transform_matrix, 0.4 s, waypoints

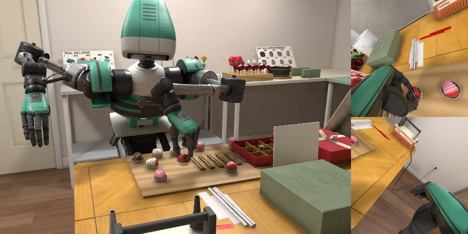R 428 -416 134, 0 0 -100, 100 0 0, 96, tips 15 -12 123, 21 106 124, 4 106 125, -13 107 122, -28 104 102. L 591 -18 73, 0 0 -100, -89 -45 0, 13, tips 15 -27 124, 15 -68 125, 7 -44 68, -9 -40 60, -21 -40 55. Base. Camera 1442 -349 435, -91 33 -25, 34 94 -1
right matrix: 0.002 1.000 -0.002 0.428 1.000 -0.002 0.002 -0.416 0.002 -0.002 -1.000 0.134; gripper: 0.096; thumb: 0.015 -0.012 0.123; index: 0.021 0.106 0.124; middle: 0.004 0.106 0.125; ring: -0.013 0.107 0.122; little: -0.028 0.104 0.102
left matrix: 0.454 -0.891 -0.001 0.591 -0.891 -0.454 0.001 -0.018 -0.001 0.000 -1.000 0.073; gripper: 0.013; thumb: 0.015 -0.027 0.124; index: 0.015 -0.068 0.125; middle: 0.007 -0.044 0.068; ring: -0.009 -0.040 0.060; little: -0.021 -0.040 0.055
base: 0.000 0.000 0.000

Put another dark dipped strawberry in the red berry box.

right matrix: 0.002 1.000 -0.001 0.427 1.000 -0.002 0.000 -0.415 0.000 -0.001 -1.000 0.134
left matrix: 0.152 -0.988 0.002 0.568 -0.988 -0.152 -0.005 0.091 0.005 -0.001 -1.000 0.090; gripper: 0.000; thumb: 0.016 -0.035 0.122; index: 0.016 -0.060 0.123; middle: 0.007 -0.044 0.065; ring: -0.010 -0.041 0.058; little: -0.021 -0.040 0.053
